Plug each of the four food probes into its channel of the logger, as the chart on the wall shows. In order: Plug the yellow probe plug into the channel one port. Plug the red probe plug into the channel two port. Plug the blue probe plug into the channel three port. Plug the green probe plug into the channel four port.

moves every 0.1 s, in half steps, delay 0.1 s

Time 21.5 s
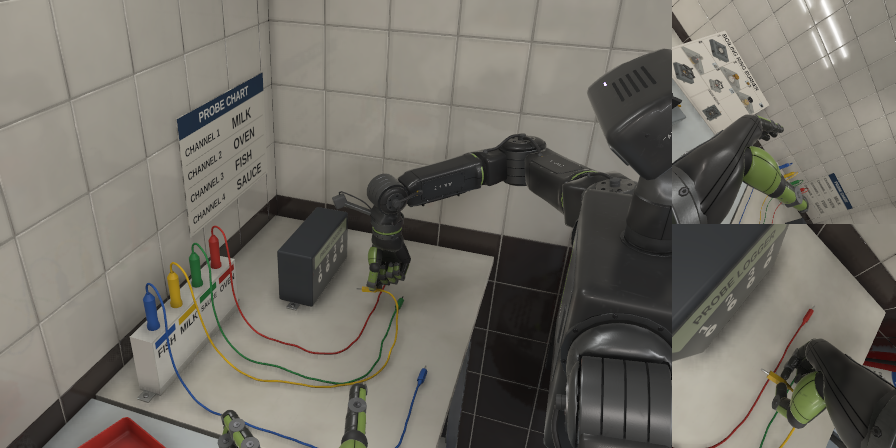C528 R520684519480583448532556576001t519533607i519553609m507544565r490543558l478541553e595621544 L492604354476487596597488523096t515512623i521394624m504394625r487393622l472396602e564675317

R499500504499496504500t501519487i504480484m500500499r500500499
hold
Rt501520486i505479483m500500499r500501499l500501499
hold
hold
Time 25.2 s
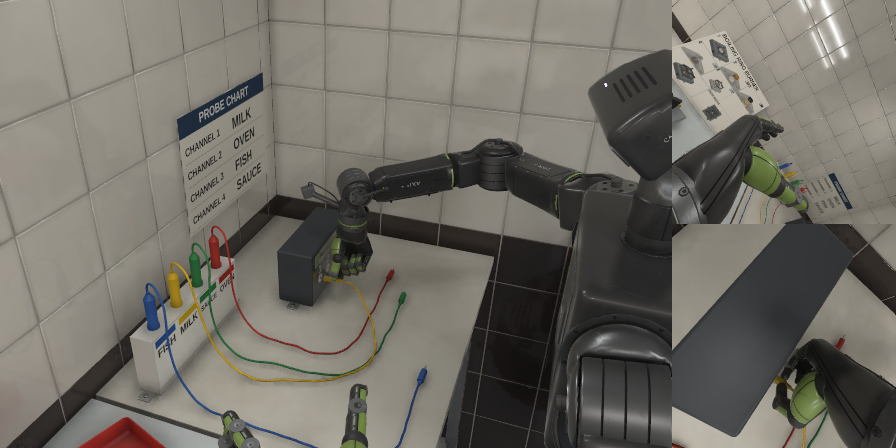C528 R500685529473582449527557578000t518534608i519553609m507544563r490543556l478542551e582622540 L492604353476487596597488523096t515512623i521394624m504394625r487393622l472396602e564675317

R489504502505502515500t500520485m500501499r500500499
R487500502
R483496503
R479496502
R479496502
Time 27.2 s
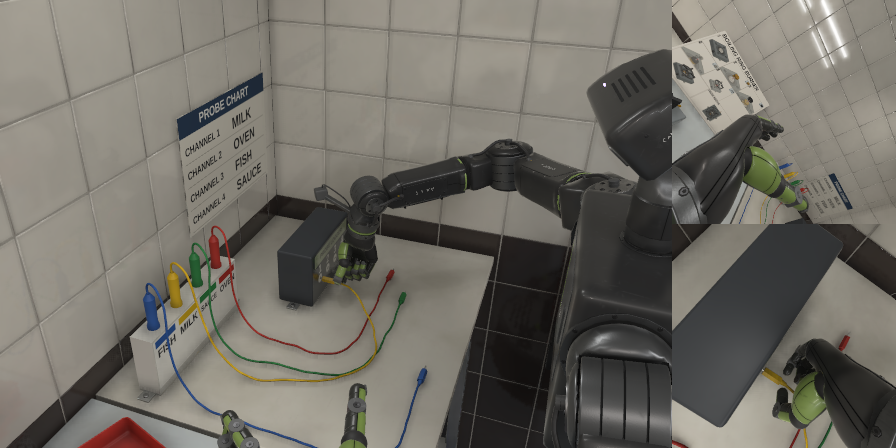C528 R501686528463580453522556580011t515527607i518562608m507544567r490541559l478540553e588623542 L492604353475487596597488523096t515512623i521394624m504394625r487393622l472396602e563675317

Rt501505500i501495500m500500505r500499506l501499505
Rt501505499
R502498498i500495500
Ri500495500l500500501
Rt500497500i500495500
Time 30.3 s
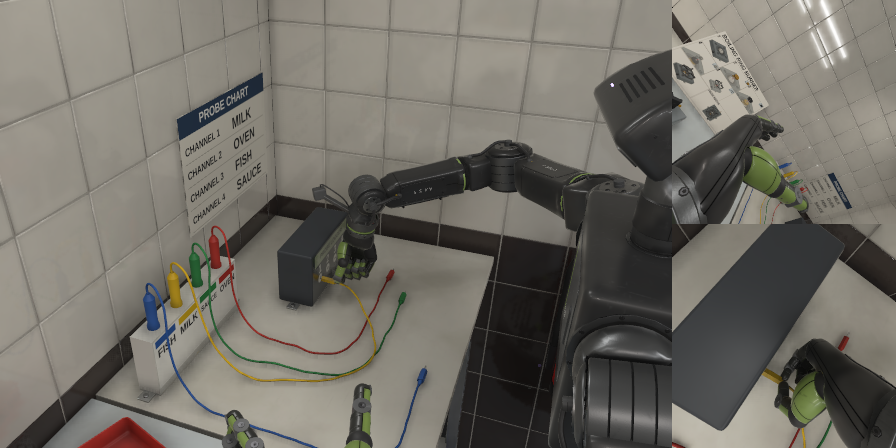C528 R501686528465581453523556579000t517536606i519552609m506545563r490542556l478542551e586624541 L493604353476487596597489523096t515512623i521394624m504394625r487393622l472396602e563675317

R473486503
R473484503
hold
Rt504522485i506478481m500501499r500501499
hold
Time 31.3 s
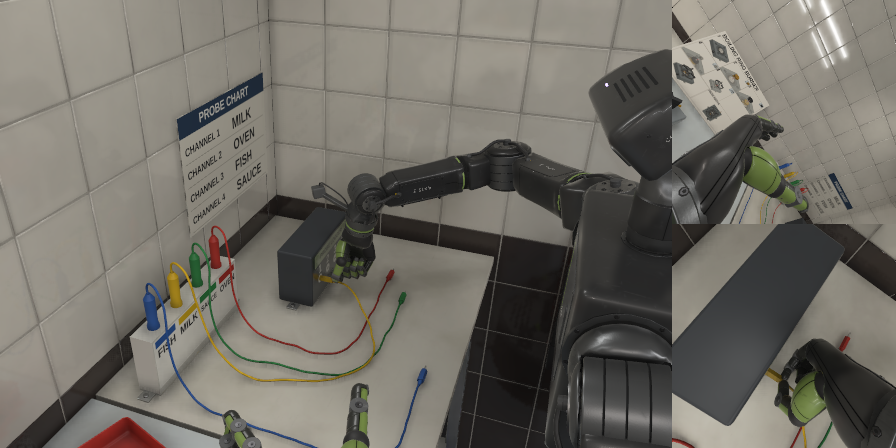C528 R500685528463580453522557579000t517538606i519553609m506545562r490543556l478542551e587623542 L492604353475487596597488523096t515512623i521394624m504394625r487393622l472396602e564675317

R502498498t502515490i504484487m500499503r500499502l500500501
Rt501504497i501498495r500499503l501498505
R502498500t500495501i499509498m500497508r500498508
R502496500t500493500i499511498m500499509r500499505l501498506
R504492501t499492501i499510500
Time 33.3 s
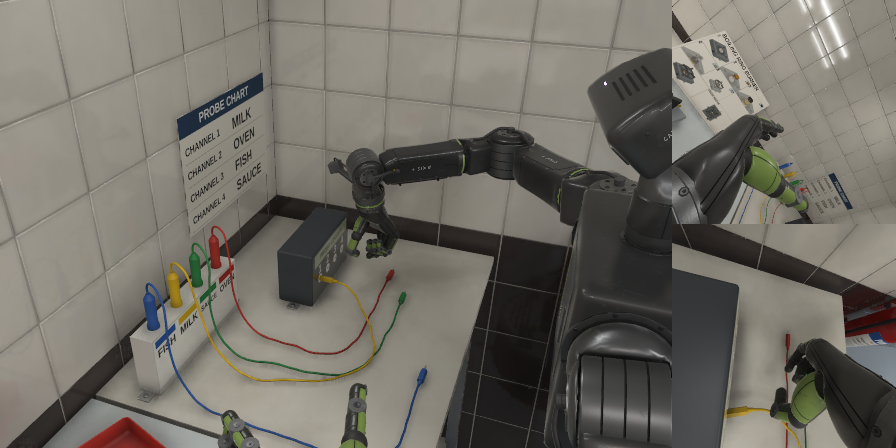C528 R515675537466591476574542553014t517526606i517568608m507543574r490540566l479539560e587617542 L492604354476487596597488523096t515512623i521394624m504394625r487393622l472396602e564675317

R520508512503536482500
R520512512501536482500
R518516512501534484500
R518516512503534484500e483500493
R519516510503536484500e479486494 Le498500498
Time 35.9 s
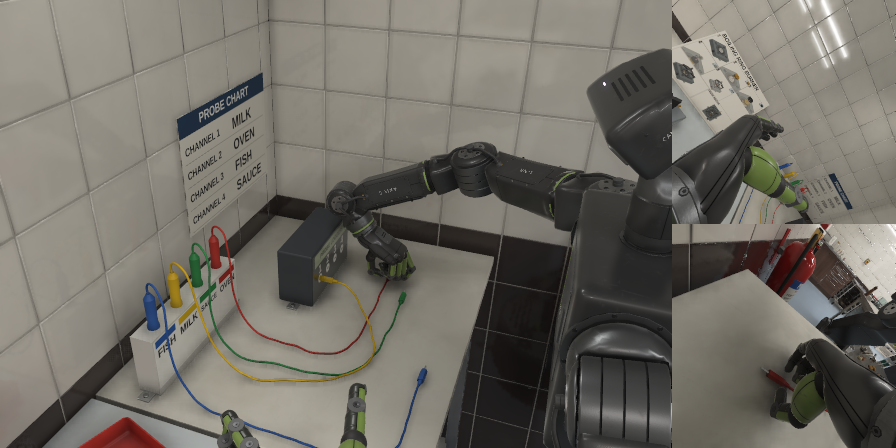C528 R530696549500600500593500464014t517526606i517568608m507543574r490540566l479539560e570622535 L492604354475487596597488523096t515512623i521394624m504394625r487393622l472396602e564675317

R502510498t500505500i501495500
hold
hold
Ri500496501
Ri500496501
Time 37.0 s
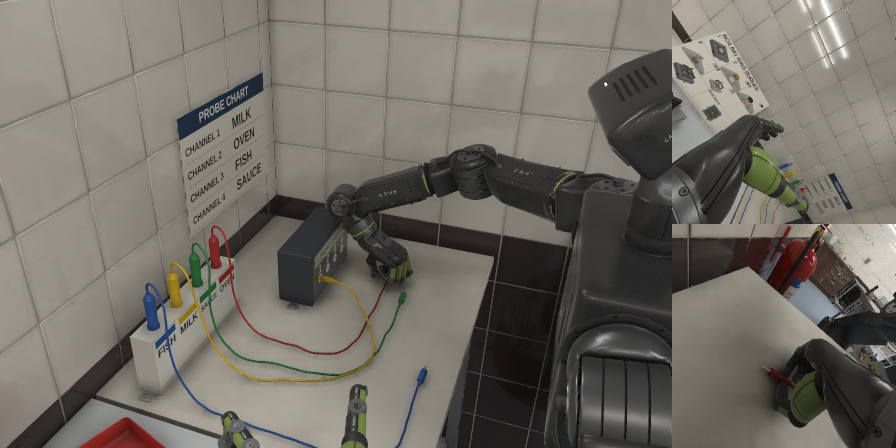C528 R530697548500600500593500464002t517534606i518558607m507543574r490540566l479539560e570623534 L492604353476487596597488523096t515512623i521394624m504394625r487393622l472396602e564675317

Rt501504498i501495498m500500497r500500497l501500497
Rt501505498m500500497r500500497
Rt501505498i501495498m500500497r500500497l501501497
Rm500500497r500500497
Rm500500497r500500497l501500498
R502504502m500500497r500500497l500500498
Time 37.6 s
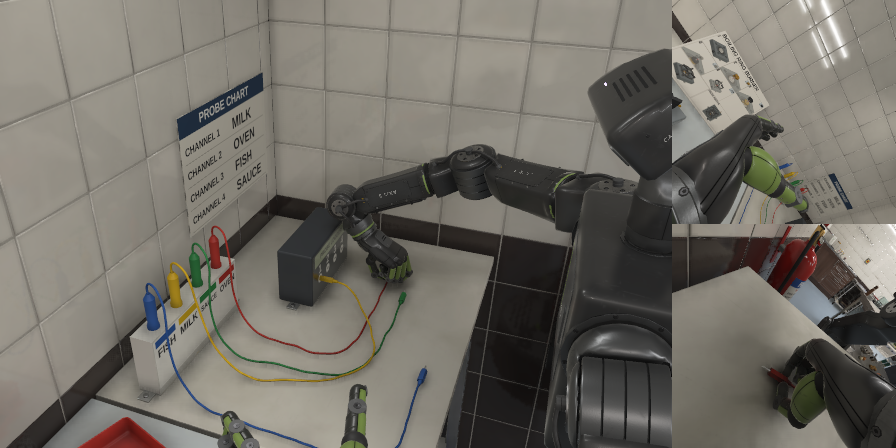C528 R530697548500600500593500464001t518534605i519557606m507543570r490540562l479540556e570623534 L492604353476487596597488523096t515512623i521394624m504394625r487393622l472396602e564675317

Rt501507497i501493497m500500497l500500498
R502502502t501514493i502487493m500500497r500501498l500501498
R502500502t502520489i503481489
R502494502t502519490i503482490m500501498r500501499l500501499
R502490500t503516492i503484491r500501499l500501499
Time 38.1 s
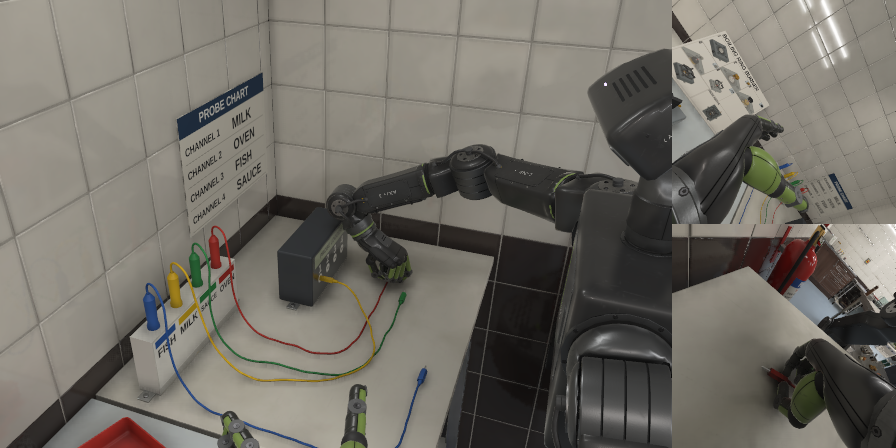C528 R530697549500600500593500464000t517536605i519556606m507543565r490540558l479540553e570623534 L492604353476487596597488523096t515512623i521394624m504394625r487393622l472396602e564675317

R500482498500496502500t503516490i503484489m500501499
R500472498499492504500t503517490i503483488r500501499
R501466496497486506500
R499464494497482507500t504518489i504482487r499501499
R497468493496476509500
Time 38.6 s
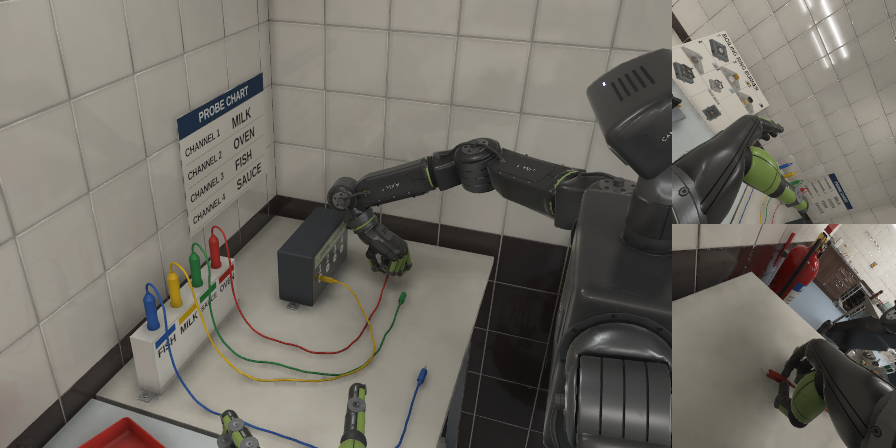C528 R530692548498600499595502470000t517536606i519556608m507544564r490542557l478541552e573620536 L492604354476487596597488523096t515512623i521394624m504394625r487393622l472396602e564675317

R496474491493470513500t504519488i504481486m500501499l500500499
R496480489493468513500
R494484489493468513500
R494486487493466515500
R494486487493466515500
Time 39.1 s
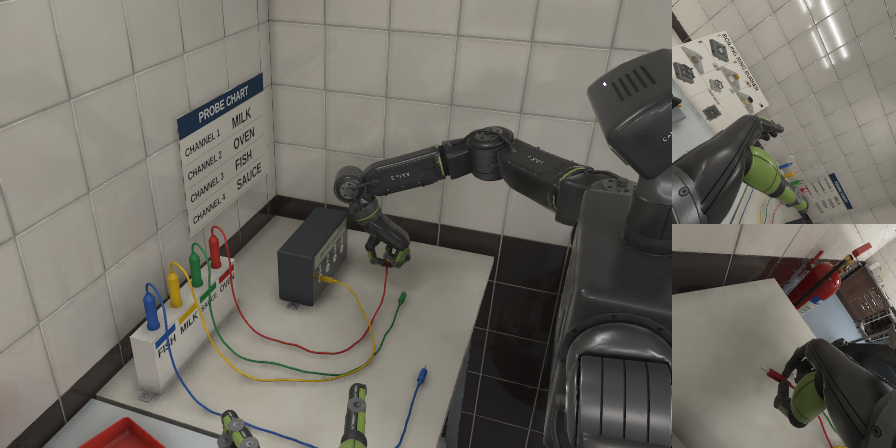C528 R528686545488599492599512496000t517536606i519556608m507545563r490542557l478541551e578615539 L492604354476487596597488523096t515512623i521394624m504394625r487393622l472396602e564675317

R494488489493466515500
R496488489493466513500
R494488489493466513500
R494490489493466515500
R494494489493466515500
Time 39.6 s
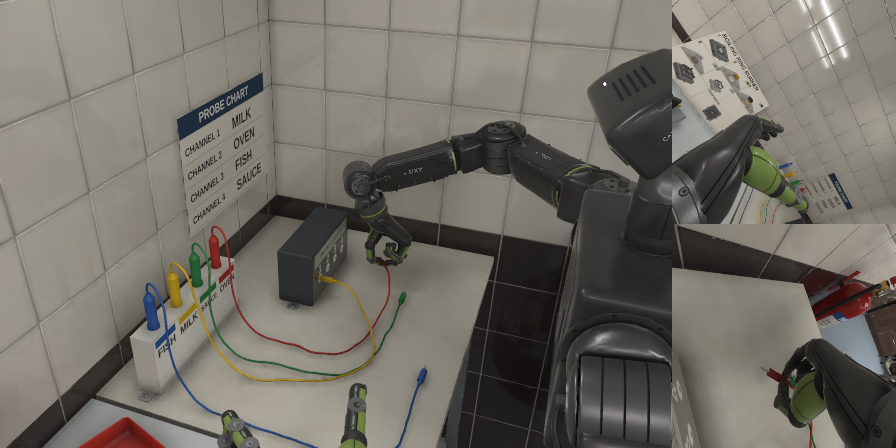C528 R526683542480596481593525527000t517536606i519556608m507545563r490542557l478541551e584613542 L492604354476487596597488523096t515512623i521394624m504394625r487393622l472396602e564675317

R494496487493466515500
R492498486493464515500
R492502486493464515500
R492504486493466515500e515496505
R492502486493466513500
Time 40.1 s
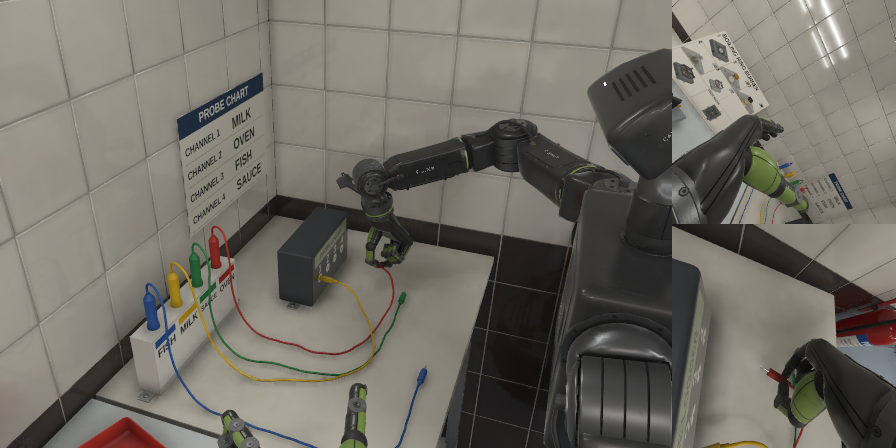C528 R523683538475591467575540553000t517536606i519556608m507545563r490542557l478541551e590613543 L492604354476487596597488523096t515512623i521394624m504394625r487393622l472396602e564675317

R492502486493466513500
R490504486493466515500
R488504488493468515500
R487502491495470513500
R482502497496476509500
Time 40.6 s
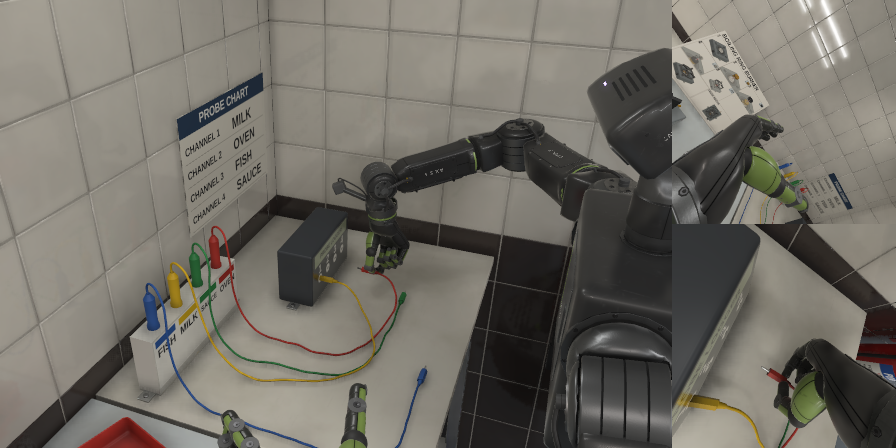C528 R520684534476585454549552570000t517536606i519556608m507545563r490542557l478541551e593613544 L492604354476487596597488523096t515512623i521394624m504394625r487393622l472396602e564675317

R475502503497482507500
R468502508497486506500
R467502512497490504500
R471500511499494504500
R476500510499496504500
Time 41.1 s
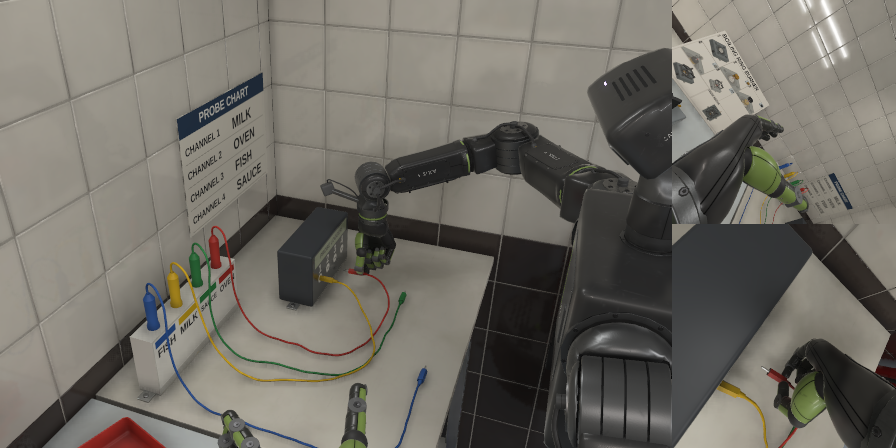C528 R513685535479582447533557575000t517536606i519556608m507545563r490542557l478541551e589614543 L492604354475487596597488523096t515512623i521394624m504394625r487393622l472396602e564675317

R483500505
R491498502
R498498502
hold
hold
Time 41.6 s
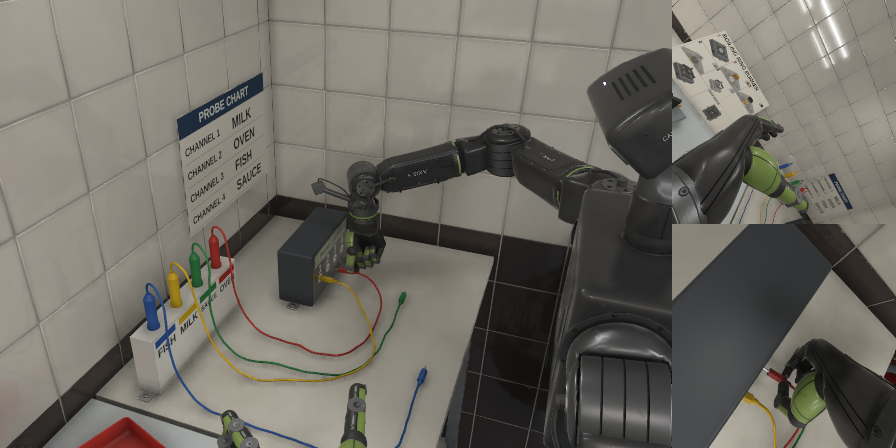C528 R509685537479582447531557576000t517536606i519556608m507545563r490542557l478541551e586615542 L492604354476487596597488523096t515512623i521394624m504394625r487393622l472396602e564675317

R502498500500498500500
hold
hold
hold
R494498501
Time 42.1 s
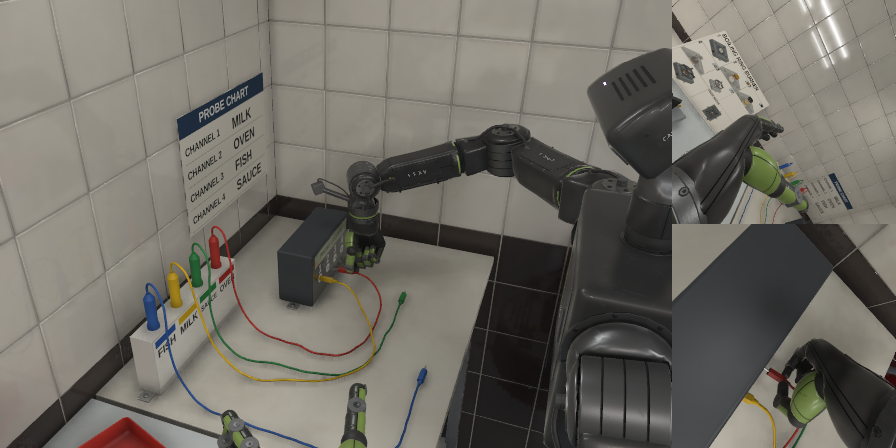C528 R509685537479582446530557576000t518536606i519556608m507545563r490542557l478541551e586615542 L492604354476487596597488523096t515512623i521394624m504394625r487393622l472396602e564675317

R487498504
R485498505
R487498504
R494498501
hold
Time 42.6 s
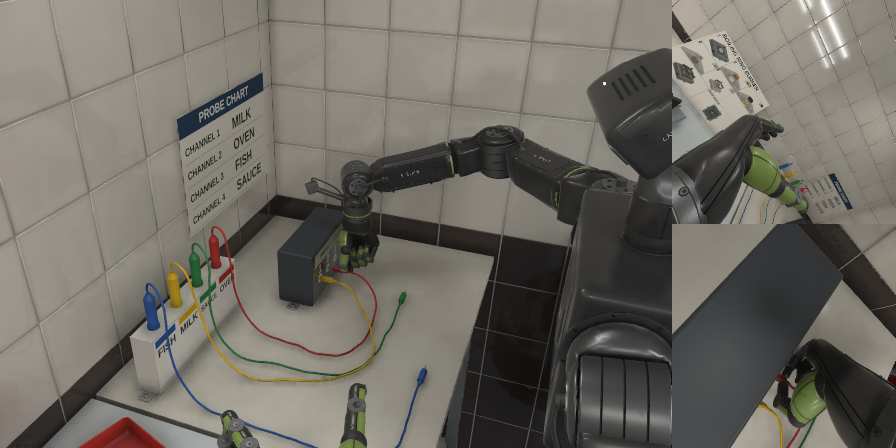C528 R505685538480582446530558576000t518536606i519556608m507545563r490542557l478541551e583615541 L492604354475487596597488523096t515512623i521394624m504394625r487393622l472396602e564675317

hold
R498498502502502502500t502519489i505481485r500501499
R494498501503504505500
R490498500
R485496503
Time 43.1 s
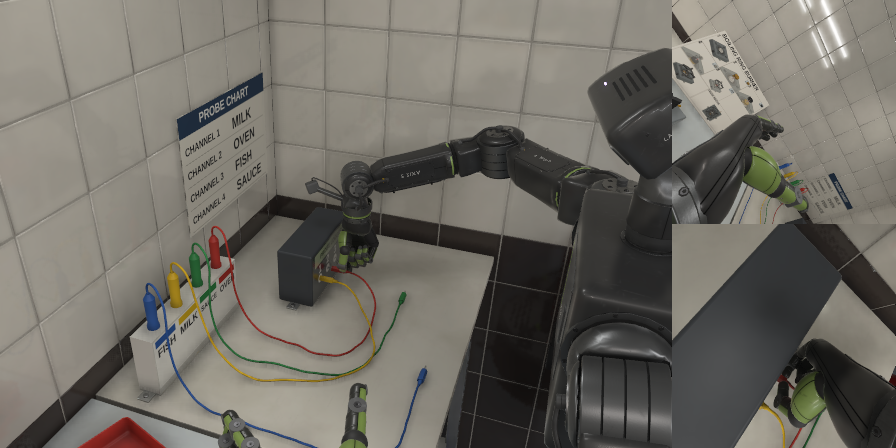C528 R505685538478582448530557576000t518536606i519556608m507545563r490543556l478541551e583615541 L492604354476487596597488523096t515512623i521394624m504394625r487393622l472396602e564675317

R481496503500500502500
R482496501
R481494503
R481494503
R481496503
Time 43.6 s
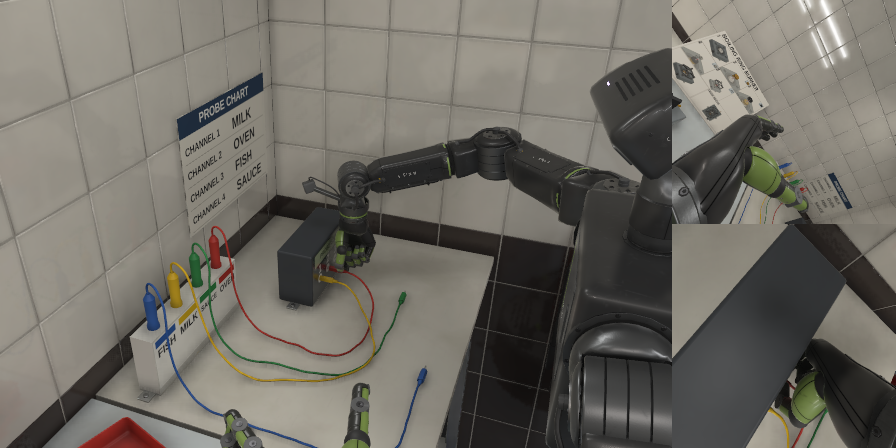C528 R503686539477582448531557576000t516536606i519556608m507545563r490543556l478541551e581616540 L493604353476487596597488523096t515512623i521394624m504394625r487393622l472396602e564675317

R481496504
hold
hold
hold
hold
R496496499
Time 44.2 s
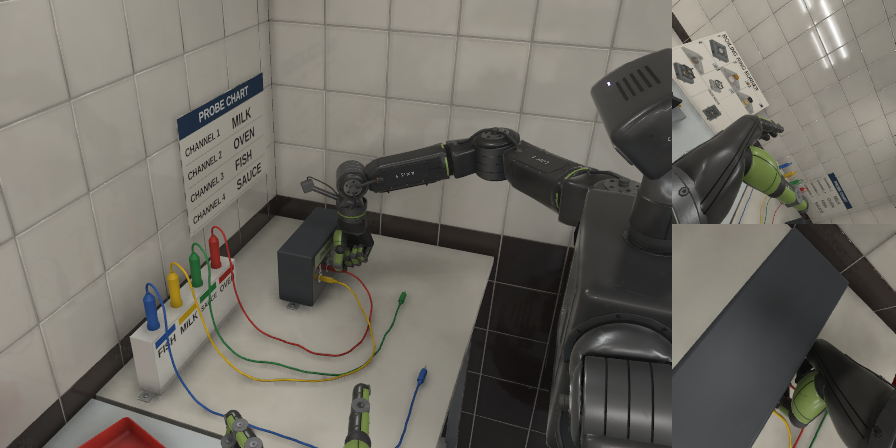C528 R502685539477582448531557576000t516536606i519556608m507545563r490543556l478541551e580616540 L493604353476487596597488523096t515512623i521394624m504394625r487393622l472396602e564675317

R507496497
R507498497
Rt503515492i504484488
Rt501505498i501494497
R500498498t500499500i500501500
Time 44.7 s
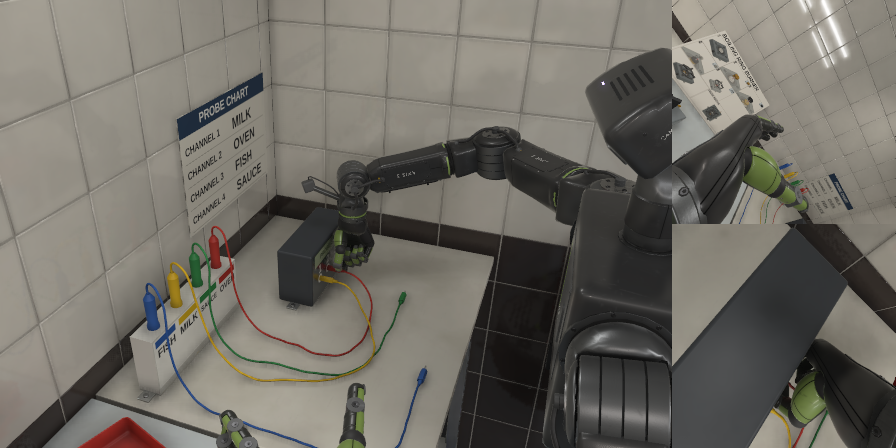C528 R502685539476582448530557576000t517536606i519556608m507545563r490543556l478541551e581616540 L492604354475487596597488523096t515512623i521394624m504394625r487393622l472396602e564675317

Rt499497501i499503500
Rt499495501i499505500
R504494501
R507490503t500495499i499506500m500500501r500499501l500500501
R511480504t500495500i499507500m500499505r500498504l500500503
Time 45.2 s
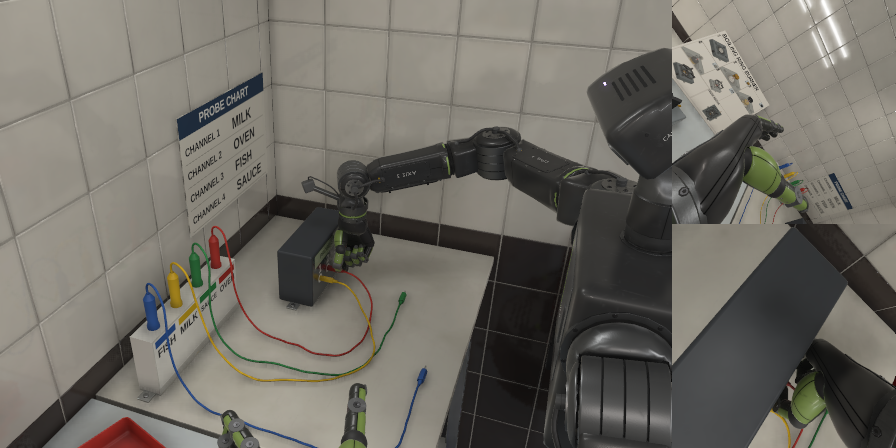C528 R502685539477582448530557576007t516531607i518561608m507545563r490543556l478541551e581616540 L492604354475487596597488523096t515512623i521394624m504394625r487393622l472396602e564675317

R516476503500502500500t500497500m500500506r500499503l500499503
R522472494501508496500t501498500m500500506r500499506l501498506
R524472480503514494500m500500505r500499505l501499503e511480506
R526476462504522491500m500499504r500500504l500500503
R529480446504528489500m500499503r500500502l500500502
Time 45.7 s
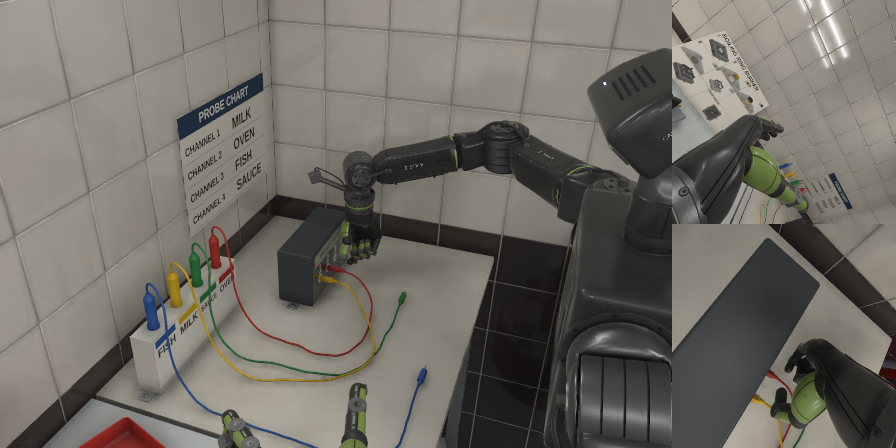C528 R507680538475583450536556575015t517526606i517567608m507545571r490541562l478540556e585612542 L492604354476487596597488523096t515512623i521394624m504394625r487393622l472396602e564675317

R530482437507532487500r500500502
R531484433507534485500m500500501
R530486430505534485500l501500501
R528488430505534485500r500500501
R528488428505534485500
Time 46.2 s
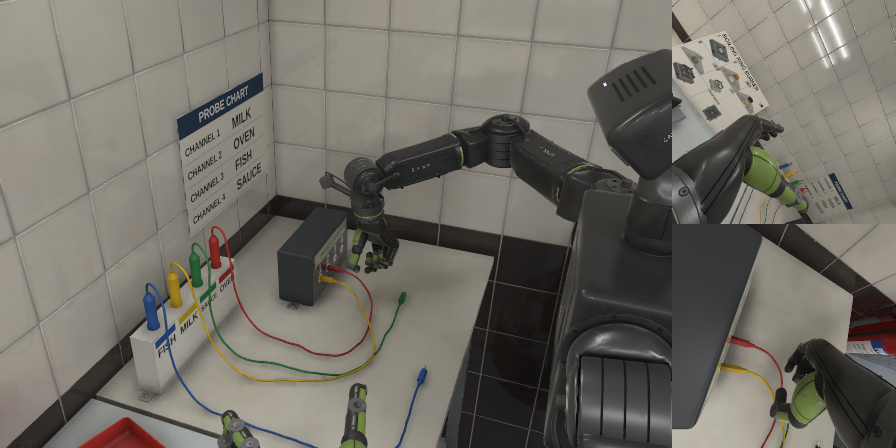C528 R514676522473589462563546563014t517526606i517568608m507544574r490541565l478540559e583610541 L492604353476487596597488523096t515512623i521394624m504394625r487393622l472396602e564675317

R530490430505534485500
R529496434505534487500
R527502434505536487500e465496483
R527508436505536485500
R526510438505534485500
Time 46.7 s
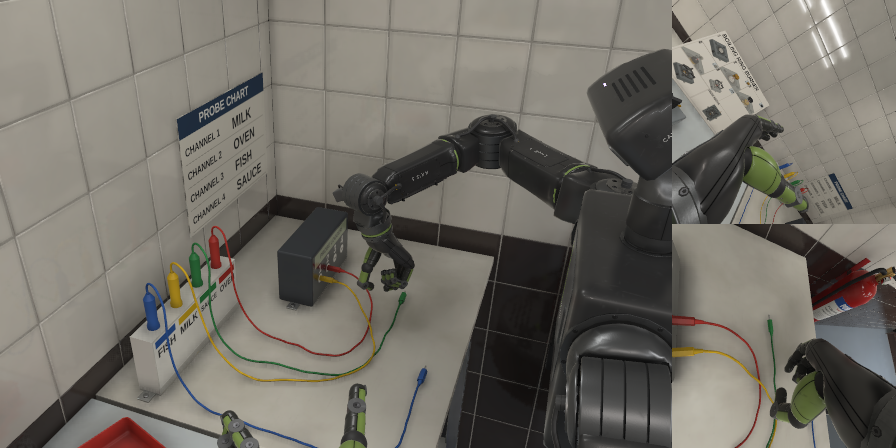C528 R522675503475594476585533540015t517526606i517568608m507544574r490541566l479540559e576609538 L492604353476487596597488523096t515512623i521394624m504394625r487393622l472396602e564675317

R528514438505534485500
R526516440505536485500
R526516440505536485500
R526516440505534485500
R526516440505534487500
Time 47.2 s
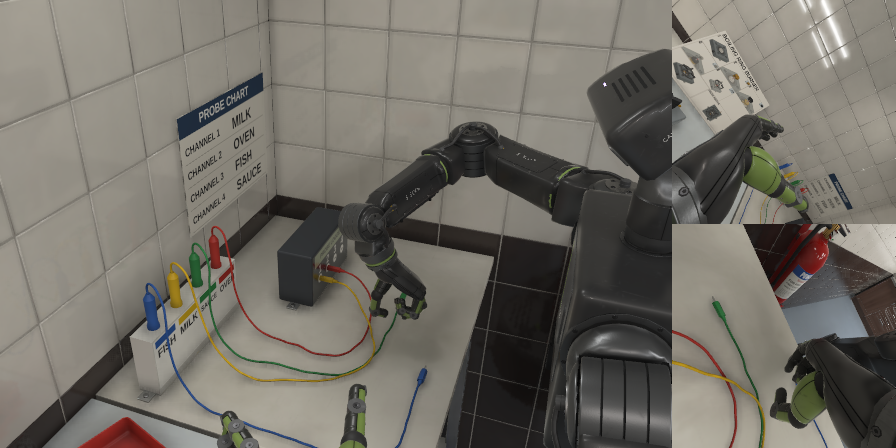C528 R528679489482598487597520514015t517526606i517568608m507544574r490541566l479540559e566611533 L492604353475487596597488523096t515512623i521394624m504394625r487393622l472396602e564675317

R526516440505534487500
R526516440505534485500
R525514444505534487500
R522514449504532489500
R520510457504526491500
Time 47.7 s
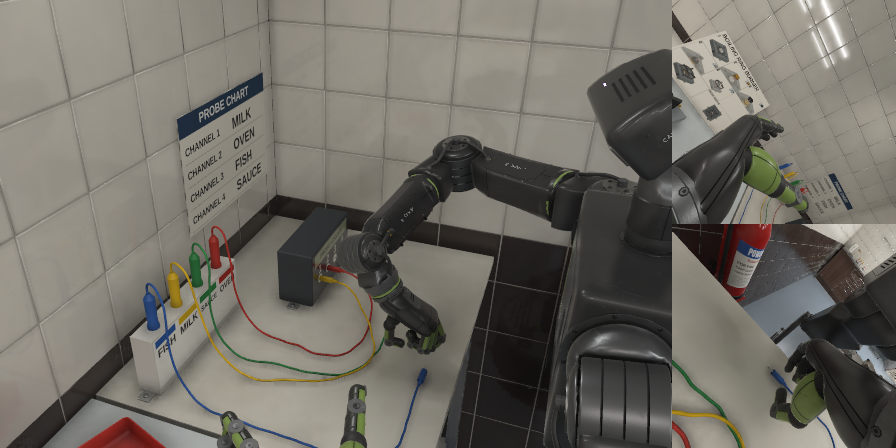C528 R535684471494600497598505480015t517526606i517568608m507544574r490541566l479540559e559616527 L492604353475487596597488523096t515512623i521394624m504394625r487393622l472396602e564675317

R514506470502518492500
R509504483501510496500
R505502493e496496497
hold
R502498502500500500500
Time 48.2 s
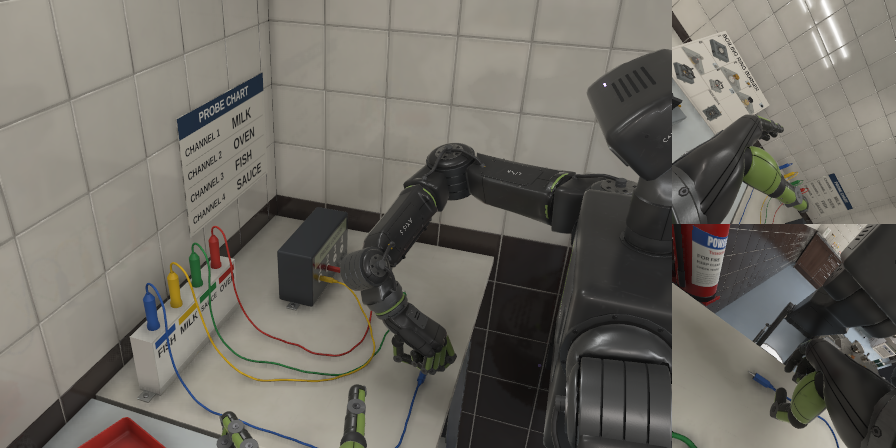C528 R538686464500600500594500465015t517526606i517568608m507544574r490541566l479540559e556618525 L492604353476487596597488523096t515512623i521394624m504394625r487393622l472396602e564675317

hold
R502500502
R503510505
R505522507500502500500
R506534511498504500500
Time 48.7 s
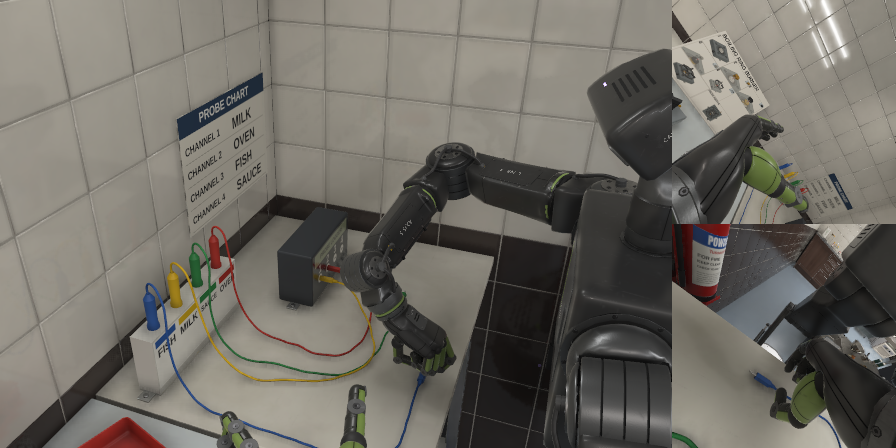C528 R538688464500600500594500465015t517526606i517568608m507544574r490541566l479540559e556619524 L492604353476487596597488523096t515512623i521394624m504394625r487393622l472396602e564675317

R506542511
R505536507500502502500
R504526503
R502516502
R502510500500500500500t500505500i501495500
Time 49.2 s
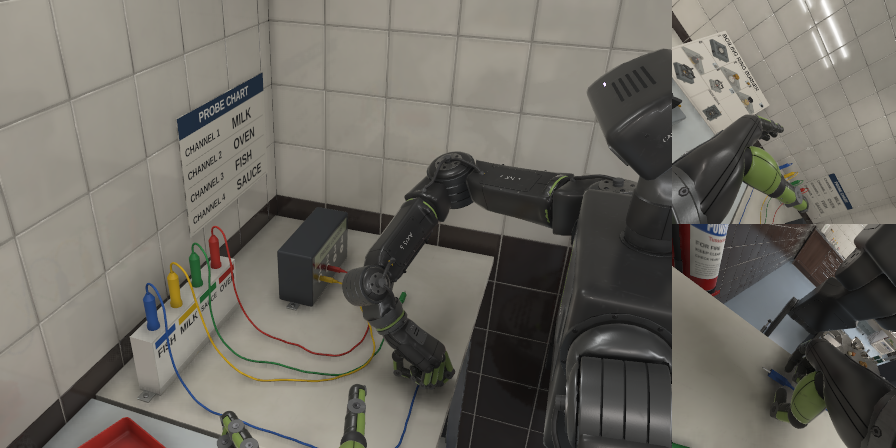C528 R539697466500600500593500463015t517526606i517568608m507544574r490541566l479540559e558623525 L492604353476487596597488523096t515512623i521394624m504394625r487393622l472396602e564675317

hold
Ri500495500
R502502502i500496500
Rt500501500i500496500
Rt500502500i500496501
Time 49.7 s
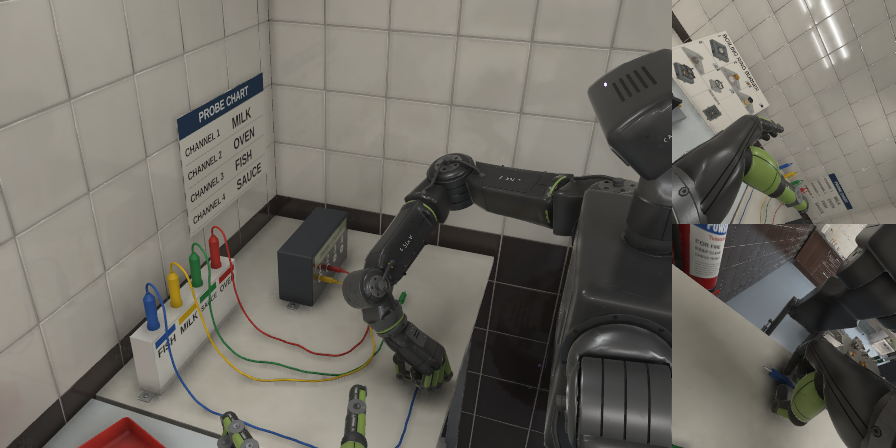C528 R539698466500600500593500463006t517531606i518561607m507544574r490541566l479540559e558624525 L492604353476487596597488523096t515512623i521394624m504394625r487393622l472396602e564675317

Rt500503500i500496501
Rt500504500i500496501
Rt500501500i500498500
Rt500501499i500499499
Rt501503498i501497498m500500498r500500497l500500498
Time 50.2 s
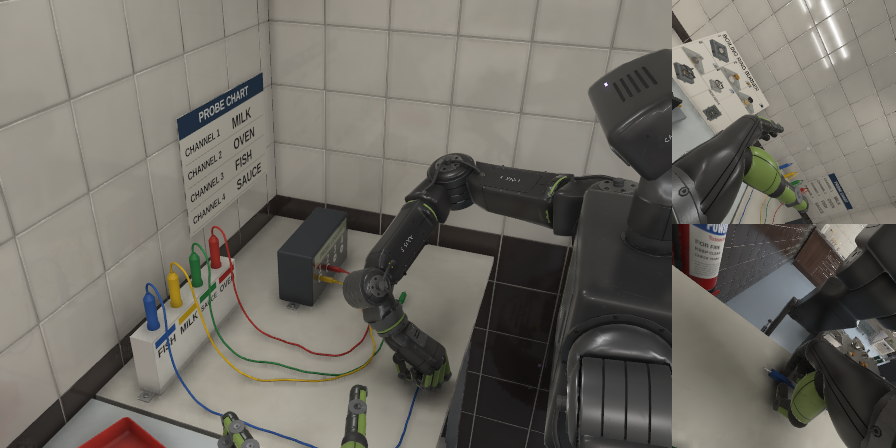C528 R539698466500600500593500463003t517533606i518558608m507544574r490541566l479540559e558624525 L492604353476487596597488523096t515512623i521394624m504394625r487393622l472396602e564675317

Rt501505497i501495497m500500497
Ri501495498m500500497r500500497l501500497
Rt501505498m500500497r500500497
Ri501495499m500500497l501501498
Rm500500497r500500497l500500498
Rm500500497l500500498
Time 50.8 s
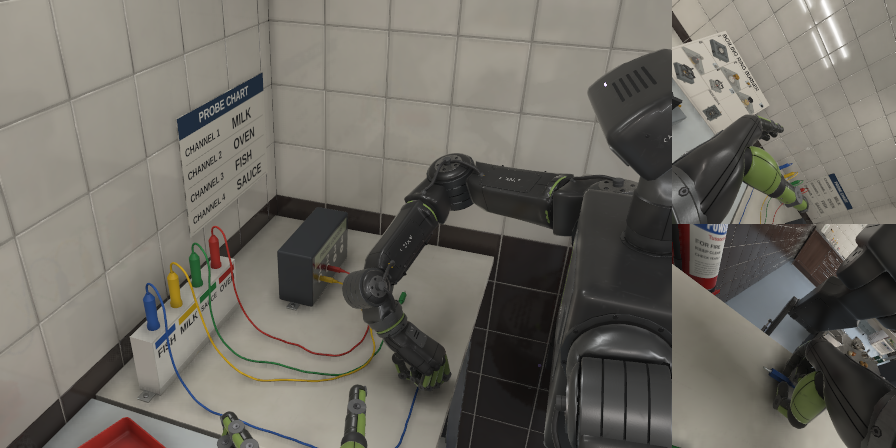C528 R539698466500600500593500463001t518535605i519557607m507544569r490541562l479540556e558624525 L492604353476487596597488523096t515512623i521394624m504394625r487393622l472396602e564675317

Rt500504499i500496499m500500497r500501497l500500498
R502500502t500502499i500497499m500500499r500501499l500501499
R502496502m500500502r500501501l500500501
R502492502r500500503l500500502
R501486504500498500500m500500503l500499503
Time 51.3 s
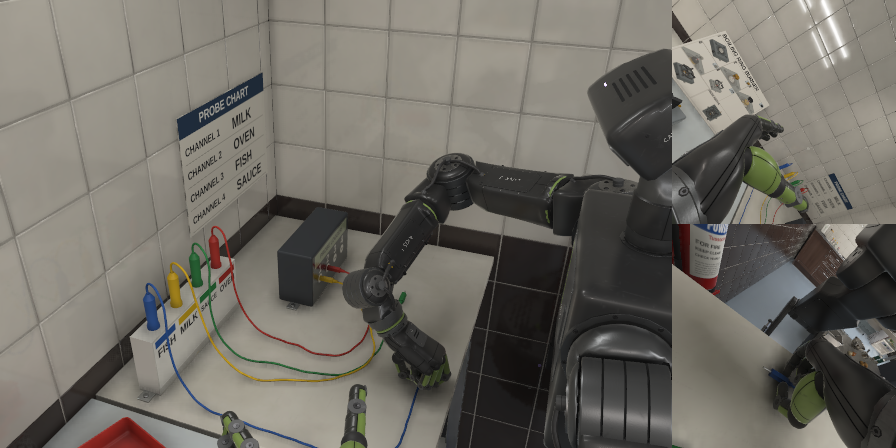C528 R539698466500600500593500463001t518534606i519557607m507544566r490541559l479541553e558624525 L492604353476487596597488523096t515512623i521394624m504394625r487393622l472396602e564675317

R500480508500494502500t500503499i501496499
R500472512497492504500t500504499i501495498
R500470522497486506500t500505499l501500500
R498470530497482507500t501506498i501494497
R497472538496476511500t501507497i501493496
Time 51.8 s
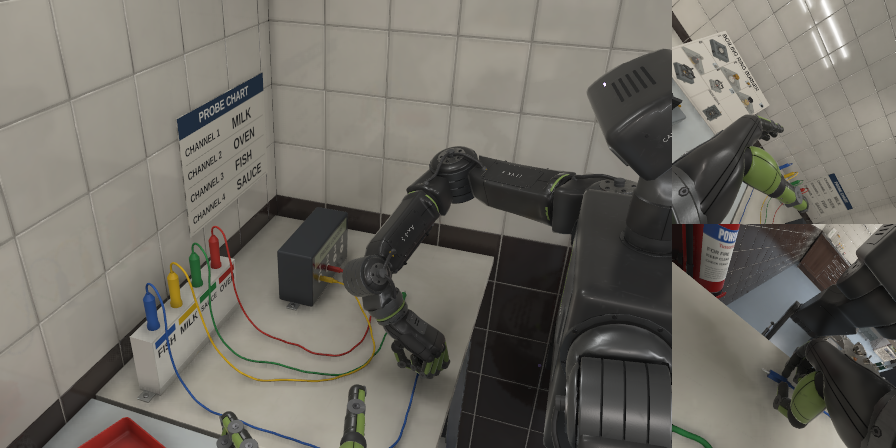C528 R538692468498600499595502469000t518535606i519557608m507544569r490541562l478540556e559621527 L492604353476487596597488523096t515512623i521394624m504394625r487393622l472396602e564675317

R493476548496472511500i501492496
R491482555493468513500t500508496m500500499r500500499l500500499
R492486562493466513500i502491495
R492488564495466513500t501510495i502490494
R492488564495466515500
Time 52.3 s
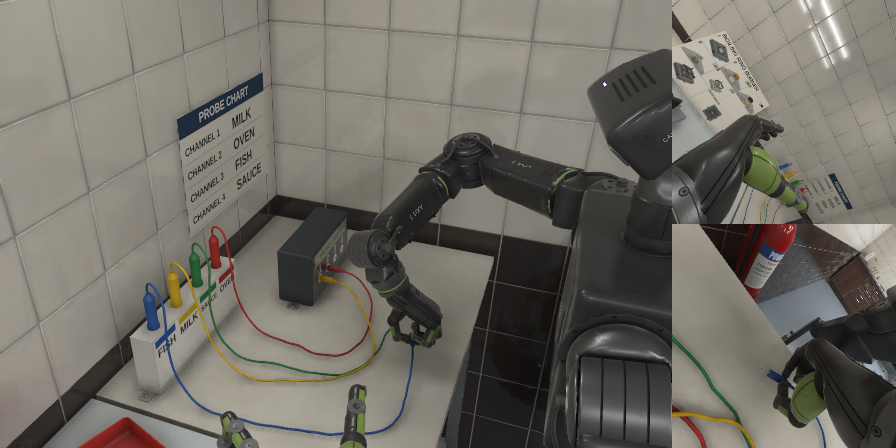C528 R536687481488599491599512495000t518535606i518556608m507544569r490541561l479540555e566616533 L492604353476487596597488523096t515512623i521394624m504394625r487393622l472396602e564675317

R492488564495466515500
R492488564495466513500t501511494i502489493m500500499r500500499l500501499
R490488565493466513500
R489490567493464515500t501513493i503488492e543486520
R489494567495464515500e545486519
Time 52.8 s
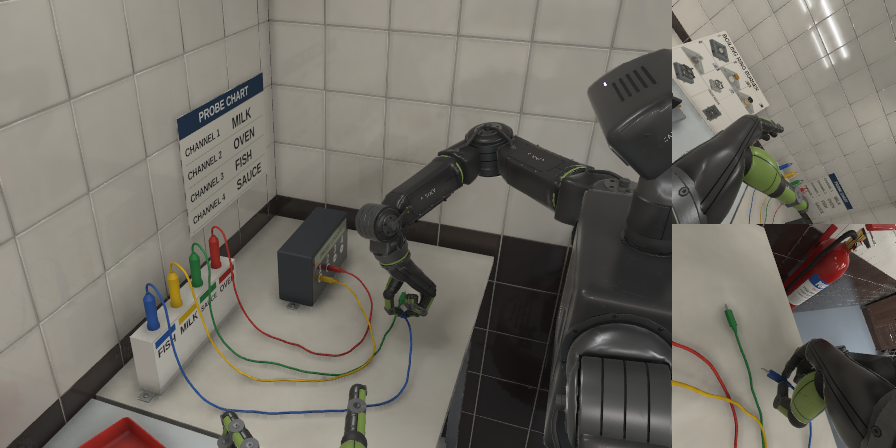C528 R533683498479596480593525526000t518535606i518556608m507544568r490541560l478540554e578613539 L492604353476487596597488523096t515512623i521394624m504394625r487393622l472396602e564675317

R489496567495466515500t501514493i503486491m500500499r500501499
R488500571495466515500
R488502573493466513500t501515492i503485490l500500499
R488504573493464513500
R488504571495464515500t502516491i503484489m500500499r500500499
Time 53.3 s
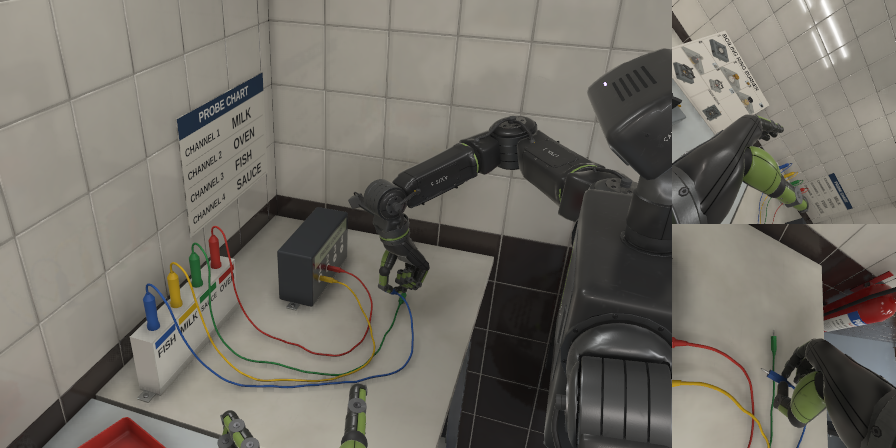C528 R529683517475591467576540552000t518536606i519556608m507544567r490542559l478541554e590611543 L492604353476487596597488523096t515512623i521394624m504394625r487393622l472396602e564675317

R488504573495464515500
R486504573495466515500
R485504568495468513500t502517490i504483488m500500499r499500499l501501499
R482504562495470513500
R478504549496476509500t502518489i504482487m500501499r500501499
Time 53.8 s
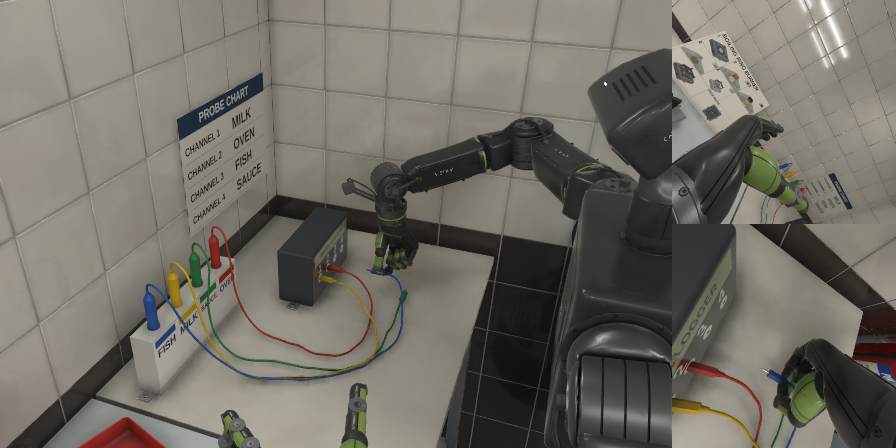C528 R525684536476585454549552570000t518536607i519556608m507544566r490542558l478541553e598612545 L492604354476487596597488523096t515512623i521394624m504394625r487393622l472396602e564675317

R474502538497482507500
R469500525497486506500t502520488i504481486m500500499r500501499l500500499
R466502516499490504500
R469502510499494504500t502521487i504480485m500500499
R476500510499496504500
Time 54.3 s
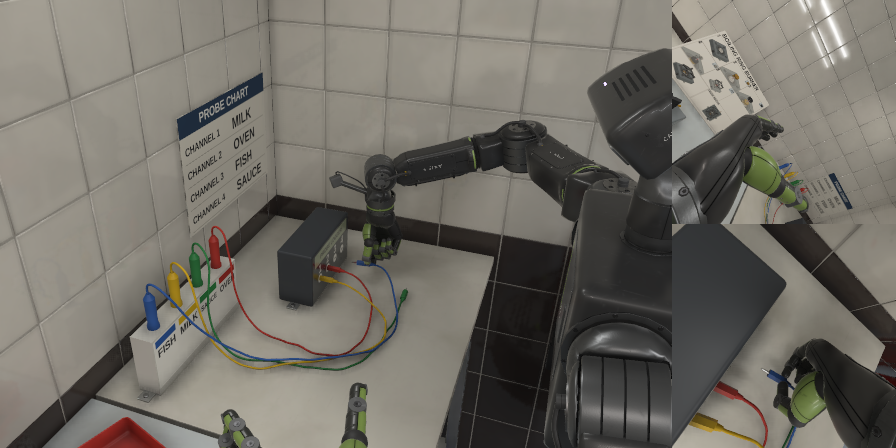C528 R517685546479582447533557575000t518536607i519556608m507545564r490543557l478542552e594614544 L492604354475487596597488523096t515512623i521394624m504394625r487393622l472396602e564675317

R482498507t502521486i504479484m500501499r500500499
R489498504502498502500
hold
hold
hold
